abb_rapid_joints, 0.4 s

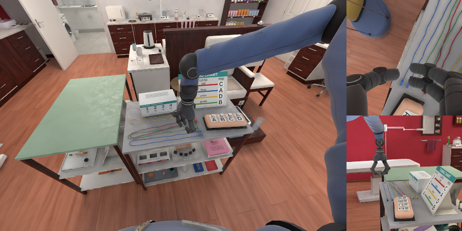R joints 109 29 -114 124 -69 6 155, 604 -78 172, -1 0 -100, 88 47 -1, 17, tips 0 -21 158, 15 19 160, -15 19 160. Torso joints 777. Base. Camera 138 -6 745, 70 -1 -71, -2 -100 0
MoveAbsJ [108.6,28.8,-113.7,123.8,-69.0,5.9,154.6], vmax, fine, tool0;
g_MoveTo 17.5;
Set_thumb [0.0,-20.5,158.3];
Set_index [15.2,19.4,159.8];
Set_middle [-15.2,19.4,159.8];
Set_torso [777.3];
Set_base [0.0,0.0,0.0];

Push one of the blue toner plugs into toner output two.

MoveAbsJ [106.8,38.6,-118.2,120.4,-68.3,2.4,157.9], vmax, fine, tool0;
g_MoveTo 17.2;
Set_thumb [0.0,-19.9,158.2];
Set_index [15.2,19.5,159.8];
Set_middle [-15.2,19.5,159.8];
Set_torso [776.5];
Set_base [0.1,-0.1,0.0];
